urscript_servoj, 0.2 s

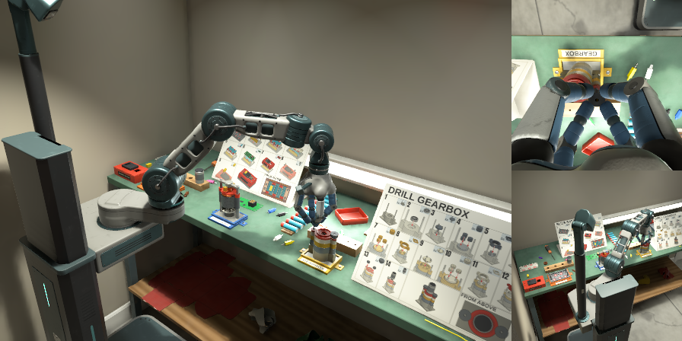R joints 63 -4 35 68 0 77 -104, 373 -549 138, 0 0 -100, 71 70 0, 19, tips 0 -19 157, 19 0 157, 0 20 157, -19 0 157. Torso joints 577. Base. Camera -603 -1081 791, 72 56 -41, 62 -78 1
servoj([1.1016, -0.0646, 0.6151, 1.1942, -0.0067, 1.3362, -1.8099])
rq_move(224)
set_thumb([0.000, -0.019, 0.157])
set_index([0.019, 0.000, 0.157])
set_middle([0.000, 0.020, 0.157])
set_ring([-0.019, 0.000, 0.157])
set_torso([0.577])
set_base([0.000, 0.000, 0.0000])

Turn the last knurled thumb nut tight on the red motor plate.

servoj([1.1008, -0.0651, 0.6171, 1.1956, -0.0061, 1.3324, -1.8095])
rq_move(247)
set_thumb([0.000, -0.011, 0.154])
set_index([0.007, -0.001, 0.151])
set_middle([0.000, 0.009, 0.152])
set_ring([-0.008, -0.001, 0.152])
